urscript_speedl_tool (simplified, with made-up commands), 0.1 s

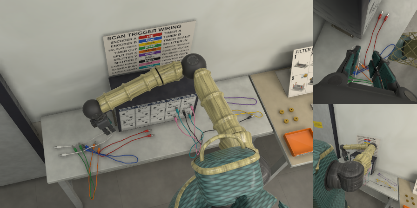R -190 1564 746, 20 97 9, 45 -1 -90, 34. Base. Camera 1729, 3 87 49, 100 -3 0

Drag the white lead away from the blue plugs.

speedl(in_tool([-0.160, -0.168, 0.124, 0.14, 0.05, -0.76]), a=5)
rq_move(176)
set_base([0.000, 0.000, 0.00])
